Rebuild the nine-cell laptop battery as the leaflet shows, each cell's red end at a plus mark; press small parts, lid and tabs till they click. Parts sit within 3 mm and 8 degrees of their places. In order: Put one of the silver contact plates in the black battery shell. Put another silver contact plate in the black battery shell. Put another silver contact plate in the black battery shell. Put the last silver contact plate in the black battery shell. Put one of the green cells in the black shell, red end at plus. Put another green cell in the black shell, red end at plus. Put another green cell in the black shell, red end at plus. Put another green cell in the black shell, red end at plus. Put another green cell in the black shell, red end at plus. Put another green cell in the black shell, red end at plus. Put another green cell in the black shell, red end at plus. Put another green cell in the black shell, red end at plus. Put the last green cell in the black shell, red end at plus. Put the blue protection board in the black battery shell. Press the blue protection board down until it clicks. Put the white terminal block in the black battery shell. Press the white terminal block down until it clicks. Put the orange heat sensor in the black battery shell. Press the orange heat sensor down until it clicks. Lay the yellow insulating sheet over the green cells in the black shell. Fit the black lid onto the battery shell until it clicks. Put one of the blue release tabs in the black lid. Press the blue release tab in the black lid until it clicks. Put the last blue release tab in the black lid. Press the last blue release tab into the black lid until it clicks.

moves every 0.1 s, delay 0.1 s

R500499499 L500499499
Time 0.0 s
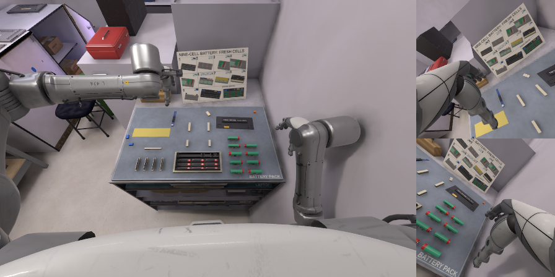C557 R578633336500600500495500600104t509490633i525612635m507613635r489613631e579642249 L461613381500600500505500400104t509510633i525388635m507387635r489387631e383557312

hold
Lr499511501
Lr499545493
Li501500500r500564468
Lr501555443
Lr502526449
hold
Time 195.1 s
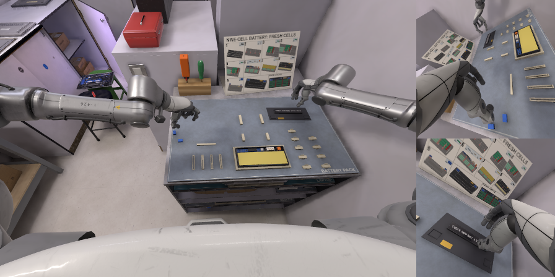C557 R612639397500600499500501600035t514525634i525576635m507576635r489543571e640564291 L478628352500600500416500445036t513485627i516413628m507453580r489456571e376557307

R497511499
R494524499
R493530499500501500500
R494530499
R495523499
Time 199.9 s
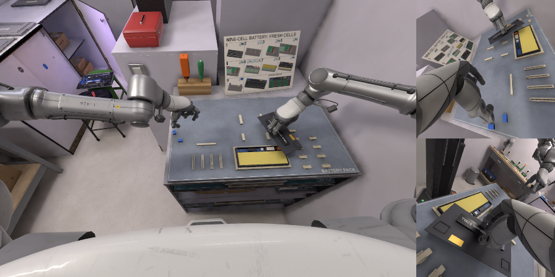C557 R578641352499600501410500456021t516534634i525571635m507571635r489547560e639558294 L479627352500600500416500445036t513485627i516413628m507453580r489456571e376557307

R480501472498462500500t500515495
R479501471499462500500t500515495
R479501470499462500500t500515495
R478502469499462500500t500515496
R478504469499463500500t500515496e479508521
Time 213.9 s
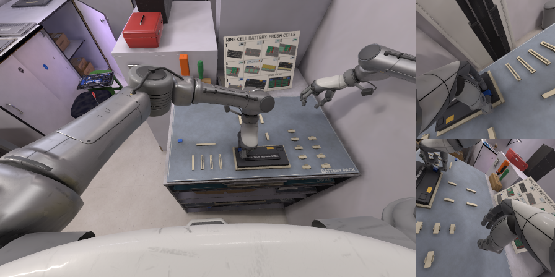C557 R617628380500600500411500545035t514525634i526576636m507576635r489543571e643548288 L536652334496600508491491599008t517466622i518433624m507452569r489454561e464566328

L499496499m500500507r500501506
L499493500501500500500m499500506r500501505
L500492508502500500500m500501504r500501504
L501492515503500500500m500500502
L500497511503500500500
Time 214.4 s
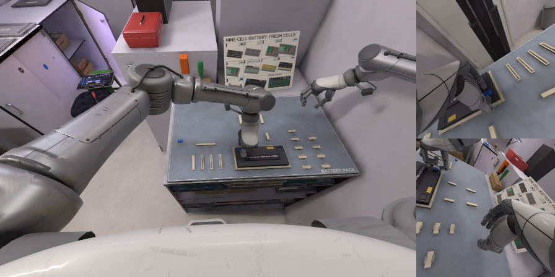C557 R617628380500600500411500545035t514525634i526576636m507576635r489543571e643548288 L536650336496599510491490599009t517468622i518431624m507453579r489456571e464565328

L500502503
L499506499
L499508498
L499507499
L498507500
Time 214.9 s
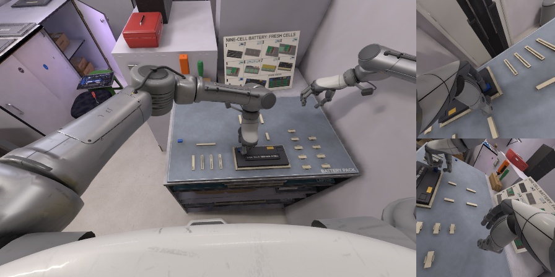C557 R617628380500600500411500545035t514525634i526576636m507576635r489543571e643548288 L537651339496599512491488599009t517468622i518433622m507453580r489456571e466566328

L498507500i499497503
Li499496504
hold
L498504501i499494505
L498497501e503495501
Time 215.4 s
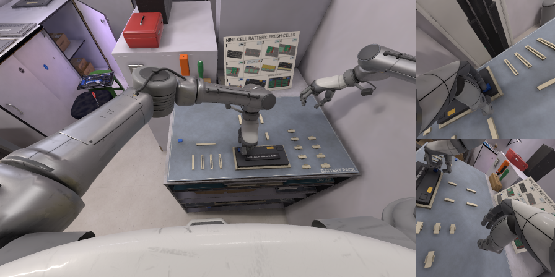C557 R617628380500600500411500545035t514525634i526576636m507576635r489543571e643549289 L537651339496599511492488599008t517468622i519434621m507453580r489456571e466567328

L498489501i498493505
L498490500i498494504
L498494498i499499500
Li501503498
hold
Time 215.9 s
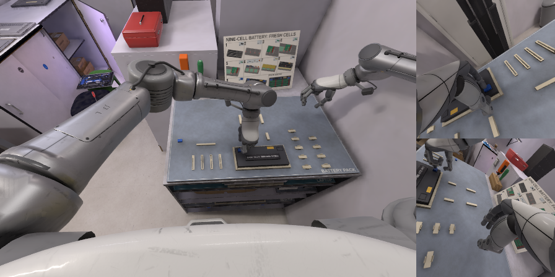C557 R617627380500600500411500545035t514525634i526576636m507576635r489543571e643548288 L537648339496599512491488599011t517468622i517428626m507453580r489456571e465563328

L497498499t500501500
L489491501500495500500t499504500i499497499
L477484504499489500500i499497499
L459485508499479499500
L446491510498469498500e430489508
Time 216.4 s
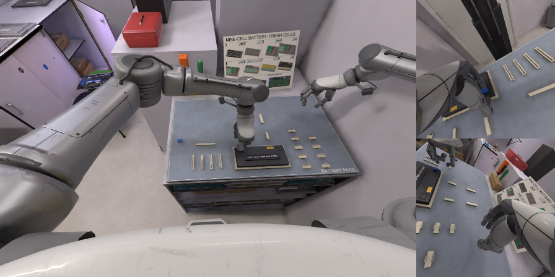C557 R616627380500600500411500545035t514525634i526576636m507576635r489543571e643548288 L530644340494599511480488597015t516471622i518427624m507453580r489456571e458561331

L438495511498462498500
L437497512498458498500
L438500512498457497500e418491485
L438502511498456497500e424489479
L438502511499457497500e430488474
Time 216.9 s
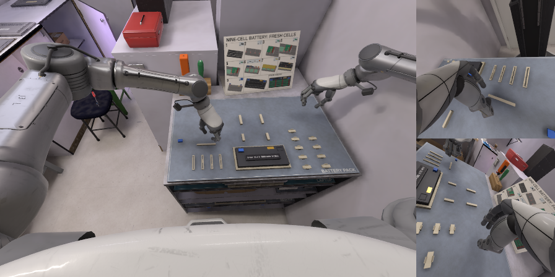C557 R617627380500600500411500545035t514525634i526576636m507576635r489543571e644548288 L499642347493600504419492558015t516472622i517427623m507453580r489456571e416554329

L439504511500459497500e438489471
L443508510501463497500e450491472
L451512508501469497500
L467516505501477498500
L483519502501484499500
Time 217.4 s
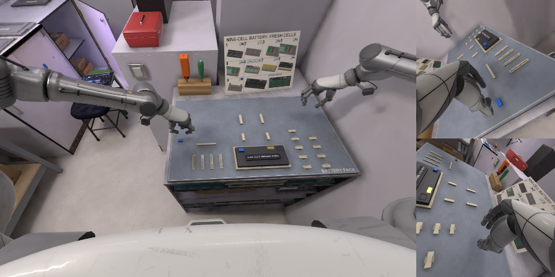C557 R617627380500600500411500545035t514525634i526576636m507576635r489543571e644548288 L470647352497600500400497494015t516472622i517427623m507453580r489456571e385548315

L494513500501492500500
L498505499
hold
hold
hold
hold
